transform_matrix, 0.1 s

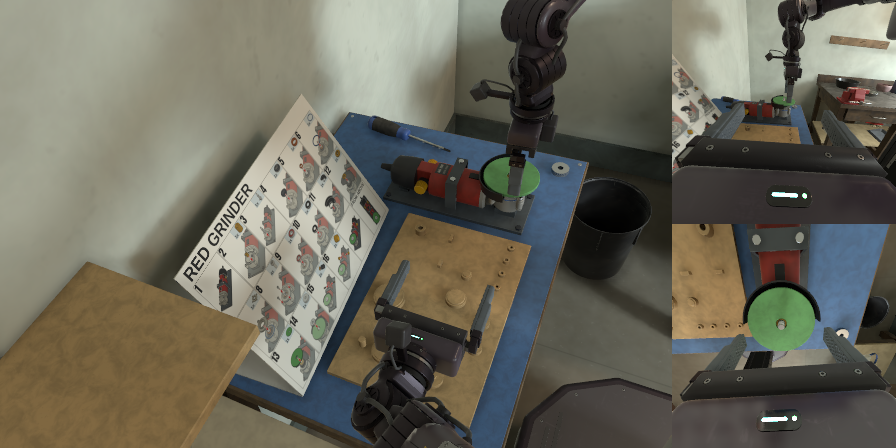R 378 -200 124, 0 0 -100, 4 -100 0, 110. L 406 149 211, -1 -100 0, -100 1 0, 110. Base. Camera 267 609 898, 36 -55 -75, -90 -42 -12
right matrix: 0.999 0.042 -0.003 0.378 0.042 -0.999 0.000 -0.200 -0.003 0.000 -1.000 0.124; gripper: 0.110
left matrix: 0.002 -1.000 -0.009 0.406 0.003 0.009 -1.000 0.149 1.000 0.002 0.003 0.211; gripper: 0.110
base: 0.000 0.000 0.000

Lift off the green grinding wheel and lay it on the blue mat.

right matrix: 1.000 -0.001 0.000 0.379 -0.001 -1.000 0.000 -0.198 0.000 0.000 -1.000 0.109
left matrix: 0.002 -1.000 -0.010 0.406 0.002 0.010 -1.000 0.148 1.000 0.002 0.002 0.211
